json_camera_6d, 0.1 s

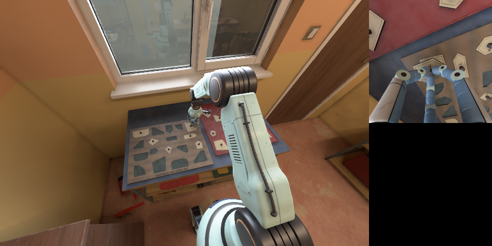R 72 -10 883, 0 61 79, -63 62 -47, 7, tips 0 -10 146, 10 6 146, -10 6 146. Base. Head -13 52. Camera 754, 0 -62 -78
{"arm": {"position": [0.072, -0.010, 0.883], "rotation": [0.779, 0.494, -0.386, -0.627, 0.618, -0.474], "gripper": 0.007, "thumb": [0.000, -0.010, 0.146], "index": [0.010, 0.006, 0.146], "middle": [-0.010, 0.006, 0.146]}, "base": [0.000, 0.000, 0.000], "head": [-0.222, 0.900]}

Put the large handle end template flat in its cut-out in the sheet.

{"arm": {"position": [0.014, -0.004, 0.879], "rotation": [0.796, 0.476, -0.374, -0.606, 0.625, -0.492], "gripper": 0.000, "thumb": [0.000, 0.002, 0.140], "index": [-0.005, -0.002, 0.137], "middle": [0.005, -0.003, 0.136]}, "base": [0.000, 0.000, 0.000], "head": [-0.222, 0.898]}
